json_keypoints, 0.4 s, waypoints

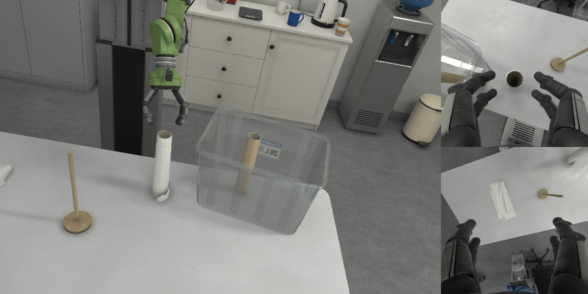R 655 -179 532, 0 0 -100, 24 97 0, 126, tips 18 -74 147, 18 74 147, -18 74 147, -18 -74 147. L 475 257 278, 51 15 -85, 29 -96 0, 65, tips 19 40 147, 18 -41 147, -18 -40 147, -18 40 147. Camera 1392 401 908, -80 3 -60, -8 98 15
{"right": {"points": [654.7, -178.6, 652.2, 637.3, -249.7, 532.3, 672.3, -107.9, 532.1], "thumb": [18.4, -73.8, 146.7], "index": [18.4, 73.7, 146.7], "middle": [-18.4, 73.7, 146.7], "ring": [-18.4, -73.7, 146.7]}, "left": {"points": [414.1, 238.2, 379.6, 487.3, 215.9, 277.9, 463.0, 297.4, 278.1], "thumb": [18.6, 40.5, 146.8], "index": [18.4, -40.5, 146.9], "middle": [-18.4, -40.2, 147.0], "ring": [-18.4, 40.4, 147.0]}}

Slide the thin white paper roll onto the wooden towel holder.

{"right": {"points": [654.5, -178.3, 652.9, 637.1, -249.3, 533.0, 672.1, -107.4, 532.9], "index": [18.4, 73.6, 146.7], "middle": [-18.4, 73.6, 146.7]}, "left": {"points": [412.9, 237.7, 363.4, 485.9, 218.2, 262.0, 463.2, 294.2, 262.1], "thumb": [18.6, 37.5, 146.3], "index": [18.4, -36.0, 146.4], "middle": [-18.4, -35.7, 146.5], "ring": [-18.4, 35.9, 146.5]}}
